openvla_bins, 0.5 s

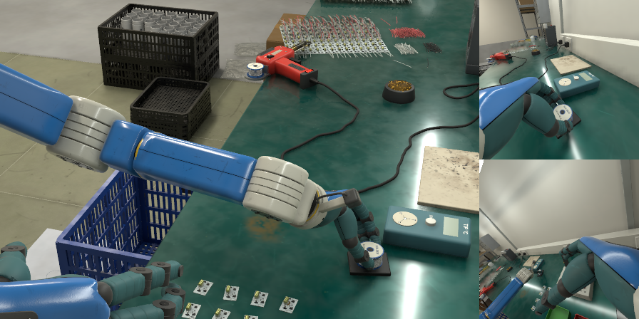R -108 78 501, 11 -15 98, 98 15 -8, 96, tips 15 -12 123, 21 106 124, 4 106 125. L 192 134 1018, 54 79 30, -27 50 -82, 33, tips 15 -22 124, 21 -69 126, 4 -70 124. Camera 669, 0 -86 -52

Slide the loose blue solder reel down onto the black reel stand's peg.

128 128 128 128 128 128 255 128 128 128 128 128 128 128 128 128 128 142 137 128 128 128 46 129 114 121 127 137 123 128 134 126
